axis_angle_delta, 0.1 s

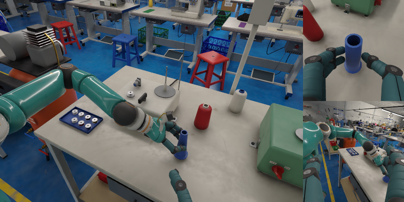R 398 -54 1125, -25 96 -7, 95 26 19, 126, tips 0 -75 146, 12 74 147, -12 74 147. L 616 208 904, 78 -19 -59, -26 -96 -3, 33, tips 0 25 145, 12 -24 146, -12 -25 146. Camera 378 -165 1419, 25 75 -62, 95 -30 2

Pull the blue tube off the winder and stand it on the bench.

right position: 0.0 0.0 0.0
left position: 0.0 0.0 -0.1; gripper: 1.8; thumb: 0.0 -1.8 -0.6; index: 0.0 1.3 -0.4; middle: 0.0 1.7 -0.5
